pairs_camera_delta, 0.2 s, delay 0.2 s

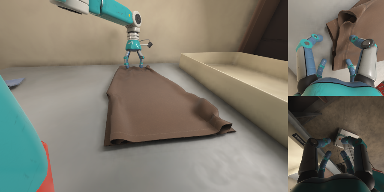R 474 45 -111, 0 85 53, -92 21 -34, 40, tips 0 -27 123, 27 0 123, 0 27 123, -27 0 123. L -54 -167 588, 1 95 31, 76 19 -62, 85, tips 0 50 123, 50 0 123, 0 -49 123, -50 0 123. Base. Head 43 32. Camera 992, 0 -85 -52

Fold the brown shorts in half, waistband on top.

R: position x=+0 y=+0 z=+0 grip=+1 thumb thumb_x=+0 thumb_y=+0 thumb_z=+0 index index_x=+0 index_y=+0 index_z=+0 middle middle_x=+0 middle_y=+0 middle_z=+0 ring ring_x=+0 ring_y=+0 ring_z=+0 | L: position x=+0 y=-3 z=+4 rotation rx=+1.1 ry=+0.0 rz=+0.0 grip=+1 thumb thumb_x=+0 thumb_y=+0 thumb_z=+0 index index_x=+0 index_y=+0 index_z=+0 middle middle_x=+0 middle_y=+0 middle_z=+0 ring ring_x=+0 ring_y=+0 ring_z=+0 | base forward=+0 left=+0 turn_left=+0.0
